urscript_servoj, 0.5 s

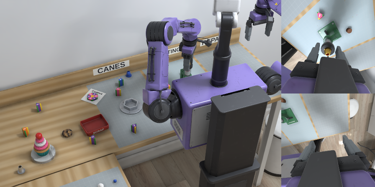R joints 169 78 52 117 49 163 148, 335 -349 307, 0 0 -100, 0 -100 0, 94. L joints 151 -10 43 93 4 -71 121, 428 -50 151, 0 0 -100, 78 -62 0, 55. Torso joints 650. Base. Camera -1050 678 1377, 72 -24 -65, -33 -94 -2
servoj([2.9497, 1.3568, 0.9016, 2.0442, 0.8509, 2.8525, 2.5914]) # right
rq_move(0) # right
servoj([2.6307, -0.1669, 0.7542, 1.6188, 0.0778, -1.2413, 2.1154]) # left
rq_move(106) # left
set_torso([0.650])
set_base([0.000, 0.000, 0.0000])

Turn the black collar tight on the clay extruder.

servoj([2.6342, -0.1685, 0.7546, 1.6220, 0.0735, -1.2364, 2.1195]) # left
rq_move(168) # left
set_base([0.000, 0.000, 0.0002])
